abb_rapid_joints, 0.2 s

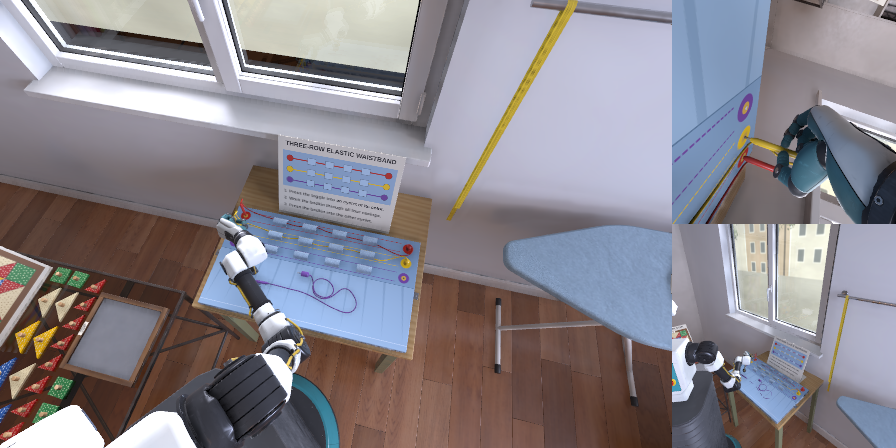R joints 11 14 81 21 -21 -81, 601 -373 59, 70 -57 -43, 64 77 0, 0, tips 17 35 106, 20 55 108, 7 45 63, -10 43 56, -22 42 51. Torso joints 359. Base. Camera -95 -278 1118, 38 -29 -88, -62 -79 -1
MoveAbsJ [11.5,14.4,81.2,20.7,-21.3,-81.1], vmax, fine, tool0;
g_MoveTo 0.0;
Set_thumb [17.5,35.4,105.9];
Set_index [19.5,54.7,107.9];
Set_middle [6.8,45.0,62.6];
Set_ring [-10.3,42.9,55.6];
Set_little [-22.0,41.6,50.5];
Set_torso [359.2];
Set_base [0.0,0.0,0.0];

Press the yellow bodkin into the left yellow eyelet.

MoveAbsJ [11.4,14.4,80.6,21.1,-20.8,-81.7], vmax, fine, tool0;
Set_thumb [20.5,54.4,94.9];
Set_index [23.5,36.7,94.9];
Set_middle [6.8,44.8,63.2];
Set_ring [-10.2,42.9,56.1];
Set_little [-21.6,41.5,50.9];
